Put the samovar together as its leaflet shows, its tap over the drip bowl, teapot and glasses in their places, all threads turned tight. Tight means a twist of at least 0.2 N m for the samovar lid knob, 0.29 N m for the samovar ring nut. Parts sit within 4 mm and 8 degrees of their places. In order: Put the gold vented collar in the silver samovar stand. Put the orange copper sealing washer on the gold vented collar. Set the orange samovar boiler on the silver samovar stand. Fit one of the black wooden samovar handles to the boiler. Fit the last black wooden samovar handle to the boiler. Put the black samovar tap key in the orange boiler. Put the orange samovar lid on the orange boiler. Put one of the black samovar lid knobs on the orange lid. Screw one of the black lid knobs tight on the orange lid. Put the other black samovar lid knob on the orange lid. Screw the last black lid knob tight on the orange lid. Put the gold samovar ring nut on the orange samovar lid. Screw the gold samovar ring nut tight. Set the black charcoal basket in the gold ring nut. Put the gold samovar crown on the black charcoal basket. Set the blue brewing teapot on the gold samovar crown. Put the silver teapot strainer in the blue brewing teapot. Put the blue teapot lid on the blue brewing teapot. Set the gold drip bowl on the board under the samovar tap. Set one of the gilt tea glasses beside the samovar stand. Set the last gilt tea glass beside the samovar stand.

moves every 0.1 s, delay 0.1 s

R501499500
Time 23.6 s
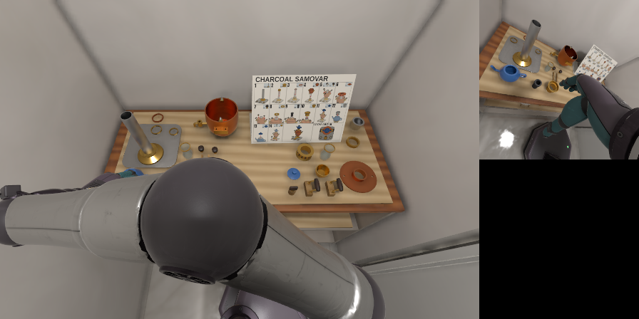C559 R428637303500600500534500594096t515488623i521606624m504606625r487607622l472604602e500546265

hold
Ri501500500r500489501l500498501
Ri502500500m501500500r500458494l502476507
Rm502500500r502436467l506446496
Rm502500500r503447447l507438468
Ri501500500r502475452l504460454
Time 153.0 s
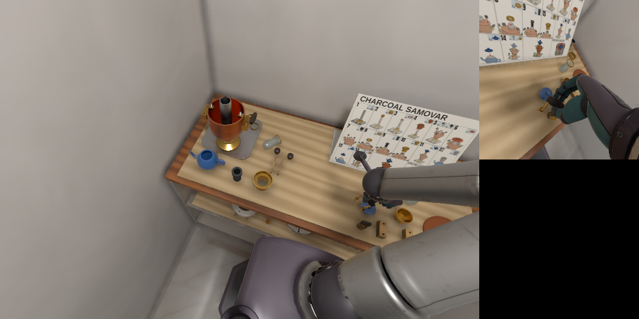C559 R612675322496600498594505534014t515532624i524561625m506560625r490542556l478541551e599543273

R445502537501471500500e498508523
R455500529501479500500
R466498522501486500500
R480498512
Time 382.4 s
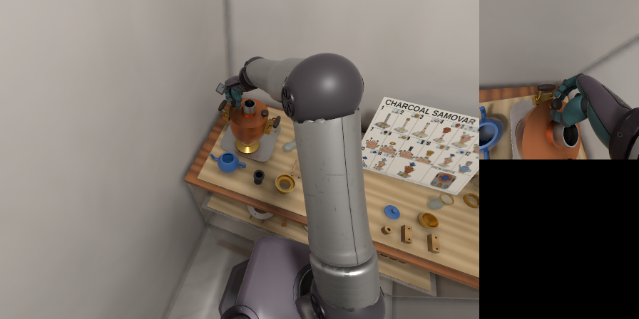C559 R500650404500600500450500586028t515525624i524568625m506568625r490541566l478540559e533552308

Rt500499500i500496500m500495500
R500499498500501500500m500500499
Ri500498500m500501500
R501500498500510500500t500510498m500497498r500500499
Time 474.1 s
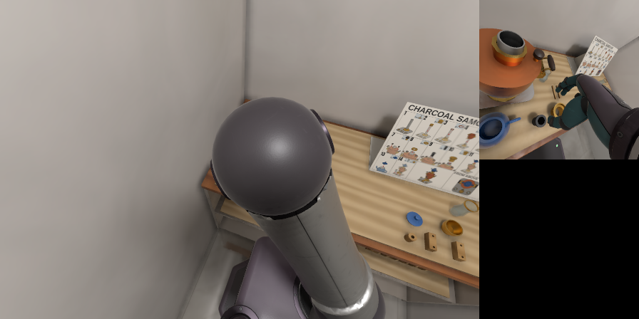C559 R543658353500600501587500548057t515511624i524583626m506583625r490540566l479539560e513541276

R503565475500514500500
R503560482500510500500
R502549489500506500500
R501537494500503500500
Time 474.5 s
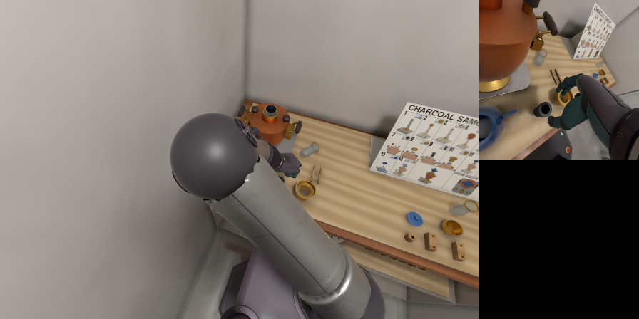C559 R544680345500600500594500534057t515511624i524583626m506583625r490540566l479539560e499554285

R501522497
hold
hold
hold
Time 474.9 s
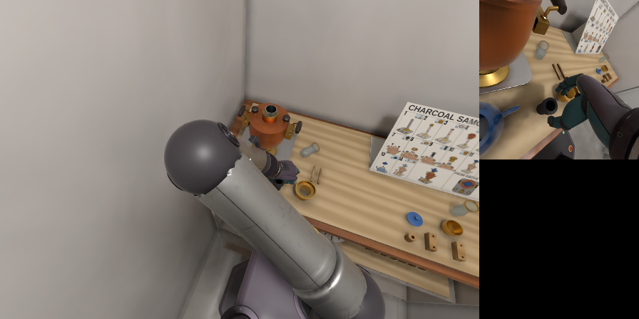C559 R544687344500600500595500532057t515511624i524583626m506583625r490540566l479539560e495563289

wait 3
R500504499
R500508499
R500514500
R500517500
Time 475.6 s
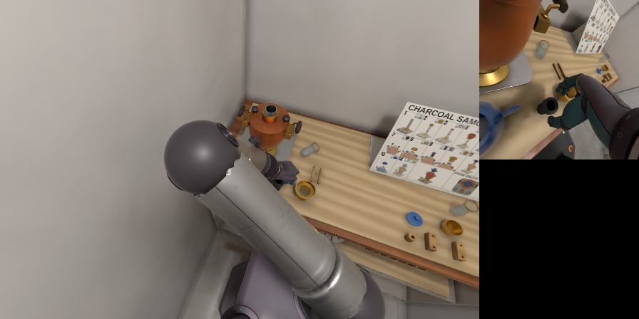C559 R544689344500600500595500532057t515511624i524583626m506583625r490540566l479539560e494564290

R500516500
R500514499
hold
hold
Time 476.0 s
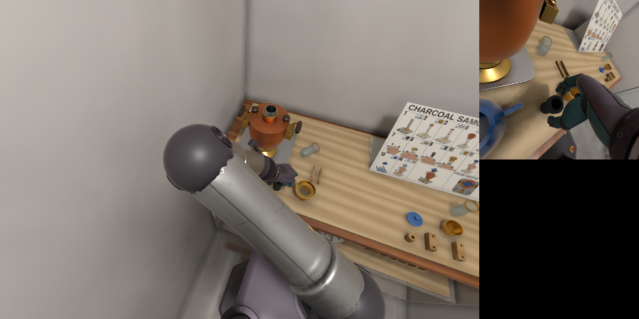C559 R544694345500600500595500533057t515511624i524583626m506583625r490540566l479539560e492569292

hold
R501500499
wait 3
Rt500505500i500495500m500495500
hold
Rt500505500i500495500m500495500
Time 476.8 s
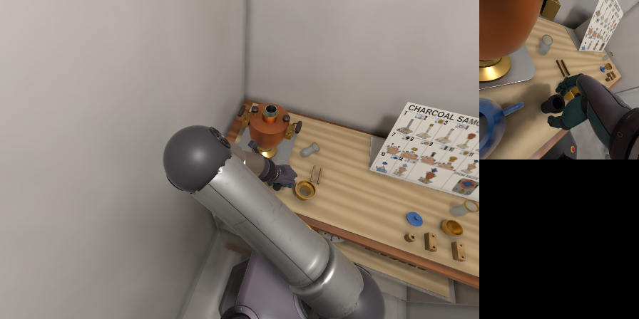C559 R544695345500600500595500532053t515513624i524581626m506581625r490540566l479539560e491570293

Rt500504500i500495500m500495500
Rt500504500i500494500m500495500
Rt500504500i500494500m500495500
Rt500504500i500494500m500495500
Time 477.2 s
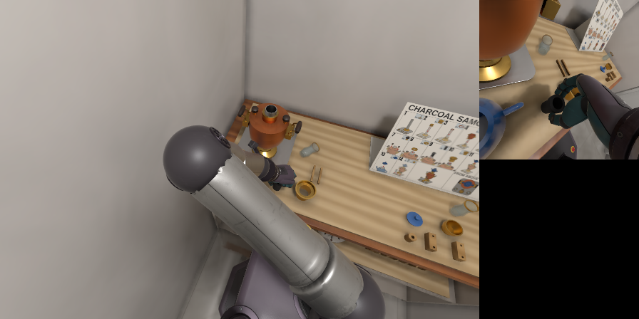C559 R544695345500600500595500532042t515518624i524574626m506575625r490540566l479539560e491570293

Rt500504500i500494500m500495500
Rt500499500i499499500m500495500
Rt500505499i499497499m500499499r500500499l500500499
Rt501513497i499494498m500496498r500500497l500501498
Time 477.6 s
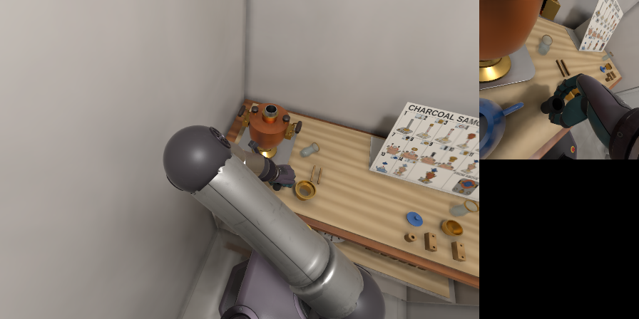C559 R544695345500600500595500532038t515518625i524571626m506571626r490540566l479539560e491570293

Rt501521496i499491498m500494498l501500497
R500497499t501520496i499491498m500492498r500500497l501501497
R500492499i499490498m499491498r500500497
R501487499i499489498m499490497r500500497l501500498
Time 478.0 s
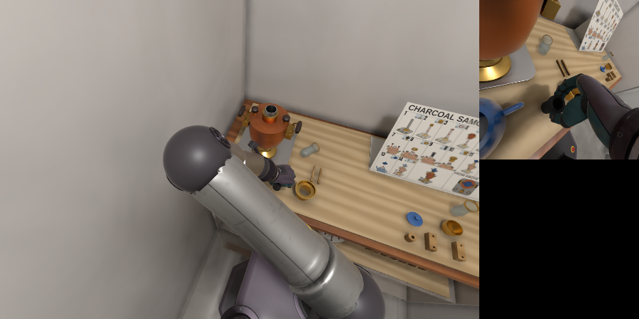C559 R544695345500600500595500532035t515521624i524571625m507572625r490540563l479539557e491569293

R501485499r500500497l500500498
R501487498m500491497r500500497l500500498
hold
R500496499t502519496r500501497l500501498
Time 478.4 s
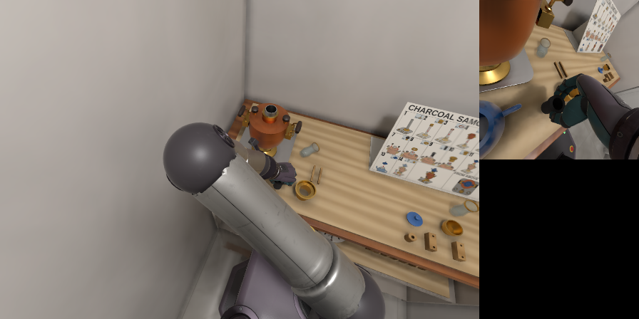C559 R544690344500600500595500532035t515520624i524570626m506571625r490540560l479540554e493566291

hold
hold
Rr500501498l500501498
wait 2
R500489502500499500500r499502499
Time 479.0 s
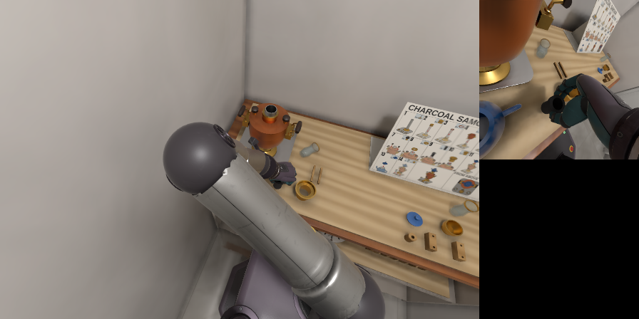C559 R544690344500600500595500532035t515520624i524570626m506571625r490542556l478541551e493565290

R500477506500497500500e514480494
R500460510500494500500e523466487
R500448514500491501500e529458480
R499437518500487501500e535453473
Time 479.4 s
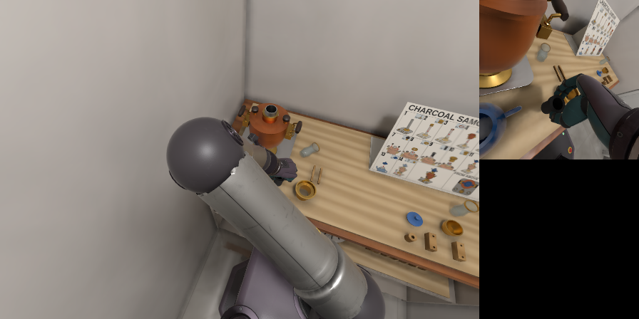C559 R543684346500600500594500535035t515520624i524570626m506571625r490543556l478542551e497559289

R498431520500484501500e541452469
R499427522500481500500e547454468
R498426524500479500500
R498427527500478500500
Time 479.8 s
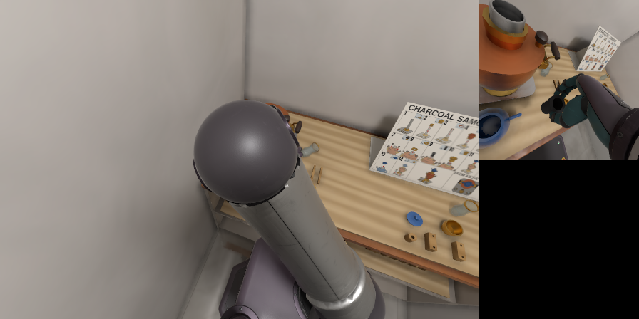C559 R542662353499600500586501551035t515520624i524570626m506571625r490543556l478542551e510543279

R496428530500477500500
R494431535500477500500
R491435540501478501500
R488444548501479501500
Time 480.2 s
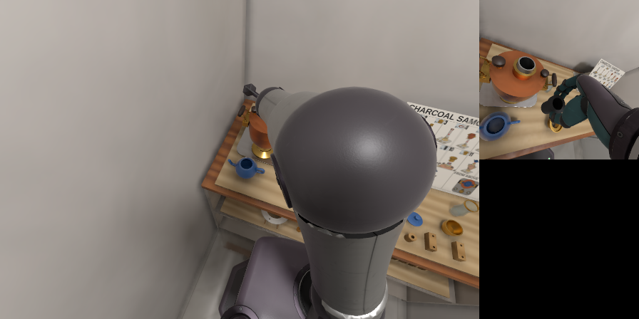C559 R541638363499600499570501572035t515520624i524570626m506571625r490543556l478542551e527533271

R485456554501481501500
R485477556500484500500
R486497553500487500500
R490513540500491500500
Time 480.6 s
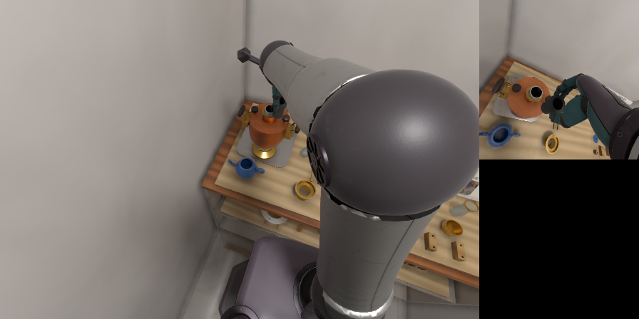C559 R536622381499600499552501585035t515520624i524570626m506571625r490543556l478542551e532533276

R494520525501494501500
R497516511
R499509503501498501500
hold
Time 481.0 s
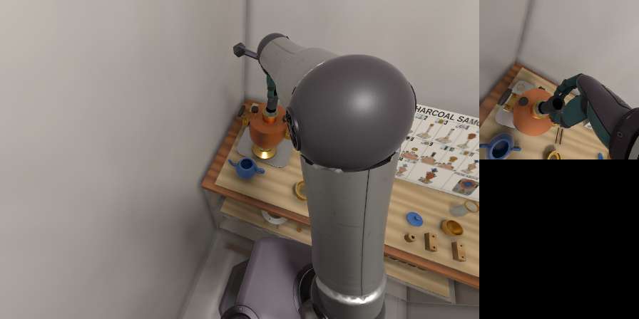C559 R533627391499600499544502590035t515520624i524570626m506571625r490543556l478542551e530537285

hold
hold
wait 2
R501502498
R501505498501500500500
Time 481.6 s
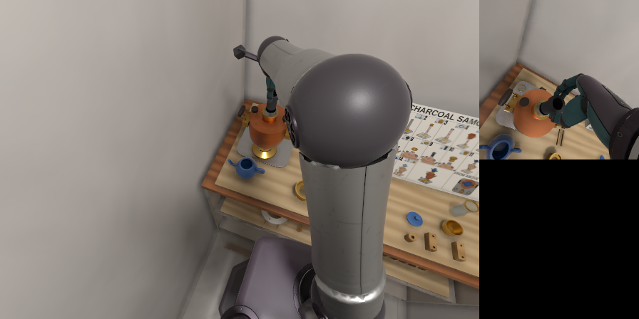C559 R532628392498600499544502590035t515520624i524570626m506571625r490543556l478542551e530538286

R501507498
R501508498
R501509498
R501512498
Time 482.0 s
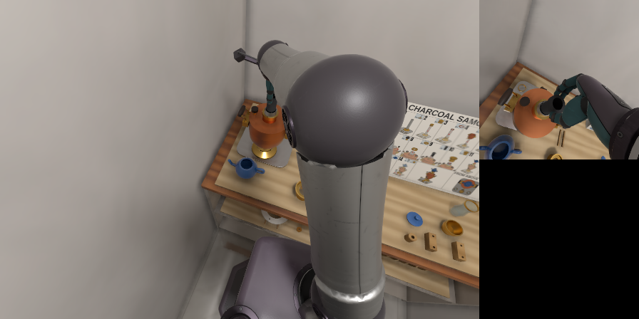C559 R533630392498600500544501590035t515520624i524570626m506571625r490543556l478542551e529538287

R501516499
R501521499
R501522499
R501520498
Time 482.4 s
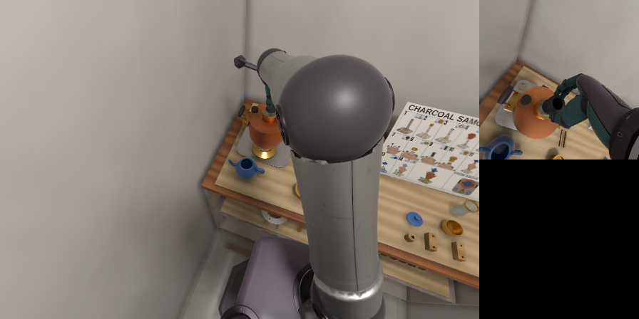C559 R533636392498600500544501590035t515520624i524570626m506571625r490543556l478542551e528540289

R500515498
R500511498
Rt503519496i498489497
hold
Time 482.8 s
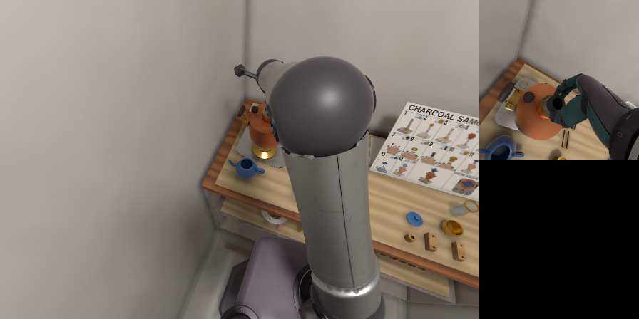C559 R533642392498600500544501590035t515520624i524570626m506571625r490543556l478542551e526542291

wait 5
Rt501510498i499495499m500496499
Rt500501500i500499500m500499500
Rt500498500i500502500m500502500
Rt500496500i500504500m500504500
Rt500492500i500510500m500509500r500499502l500499501
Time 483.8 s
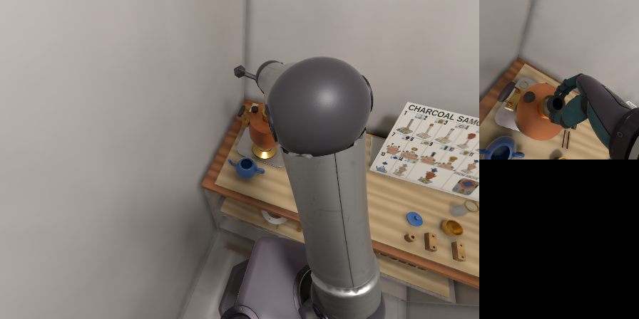C559 R533642392498600500544501590038t515519624i524571626m506572625r490543556l478542551e526542291

Ri500510500m500508500r501496504l501497503
Rt500497500i500506500m500505500r500499505l501498505
Rr500499503
R501495499i500499500r500500506l500500503
